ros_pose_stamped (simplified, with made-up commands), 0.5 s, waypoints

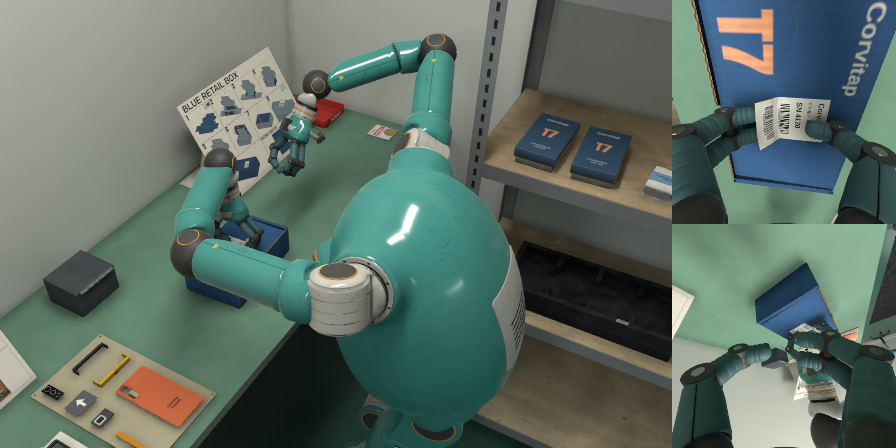R 418 -279 189, 25 55 -80, -79 59 15, 25, tips 0 -21 129, 12 20 131, -12 20 131. L 451 -103 78, -9 1 -100, 99 -10 -9, 43, tips 0 30 128, 12 -31 132, -12 -29 130. Base. Camera -243 1019 1201, 28 -72 -63, -93 -36 -1
right_pose: {position: {x: 0.4184, y: -0.2790, z: 0.1893}, orientation: {x: -0.406, y: 0.858, z: 0.204, w: 0.241}}
right_gripper: {position: 0.0245}
right_thumb: {thumb_x: 0.0000, thumb_y: -0.0213, thumb_z: 0.1294}
right_index: {index_x: 0.0115, index_y: 0.0203, index_z: 0.1307}
right_middle: {middle_x: -0.0115, middle_y: 0.0203, middle_z: 0.1307}
left_pose: {position: {x: 0.4508, y: -0.1035, z: 0.0775}, orientation: {x: -0.742, y: -0.669, z: 0.030, w: 0.035}}
left_gripper: {position: 0.0427}
left_thumb: {thumb_x: 0.0000, thumb_y: 0.0296, thumb_z: 0.1282}
left_index: {index_x: 0.0115, index_y: -0.0311, index_z: 0.1317}
left_middle: {middle_x: -0.0115, middle_y: -0.0293, middle_z: 0.1305}
base: {forward: 0.0000, left: 0.0000, turn_left: 0.000}

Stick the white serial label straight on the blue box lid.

right_pose: {position: {x: 0.4186, y: -0.2793, z: 0.1893}, orientation: {x: -0.406, y: 0.858, z: 0.204, w: 0.241}}
right_gripper: {position: 0.0243}
right_thumb: {thumb_x: 0.0000, thumb_y: -0.0215, thumb_z: 0.1297}
right_index: {index_x: 0.0115, index_y: 0.0201, index_z: 0.1307}
right_middle: {middle_x: -0.0115, middle_y: 0.0207, middle_z: 0.1306}
left_pose: {position: {x: 0.4411, y: -0.1027, z: 0.0841}, orientation: {x: -0.742, y: -0.670, z: 0.025, w: 0.030}}
left_gripper: {position: 0.0717}
left_thumb: {thumb_x: 0.0000, thumb_y: 0.0506, thumb_z: 0.1411}
left_index: {index_x: 0.0115, index_y: -0.0380, index_z: 0.1389}
left_middle: {middle_x: -0.0115, middle_y: -0.0365, middle_z: 0.1386}
base: {forward: 0.0001, left: 0.0002, turn_left: 0.000}
